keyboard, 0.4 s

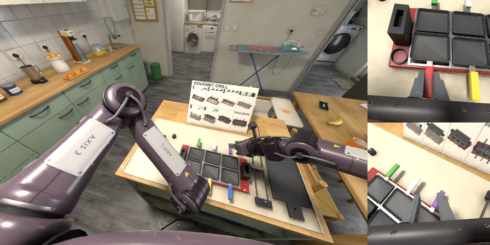R 253 522 347, -24 76 60, 93 0 38, 30. L 28 601 208, 15 81 56, 96 0 -27, 15. Base. Head 3 46. Camera 665, 0 72 69, 100 0 0

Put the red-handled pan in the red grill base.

L> f9 w1 i3 l1 x15
